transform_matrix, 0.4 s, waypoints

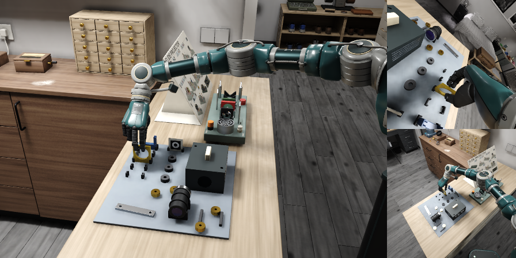R 498 -591 74, 1 0 -100, 70 71 1, 20, tips 15 30 125, 24 64 126, 6 65 125, -10 40 66, -22 39 60. Base. Camera 969 303 695, -53 -69 -49, -80 60 2
matrix: -0.710 0.705 0.014 0.498 0.705 0.710 0.000 -0.591 -0.010 0.010 -1.000 0.074; gripper: 0.020; thumb: 0.015 0.030 0.125; index: 0.024 0.064 0.126; middle: 0.006 0.065 0.125; ring: -0.010 0.040 0.066; little: -0.022 0.039 0.060
base: 0.000 0.000 0.000

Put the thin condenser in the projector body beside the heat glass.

matrix: -0.710 0.704 0.015 0.498 0.704 0.710 0.000 -0.591 -0.011 0.011 -1.000 0.074; gripper: 0.008; thumb: 0.015 0.037 0.125; index: 0.024 0.058 0.126; middle: 0.006 0.060 0.125; little: -0.021 0.039 0.060
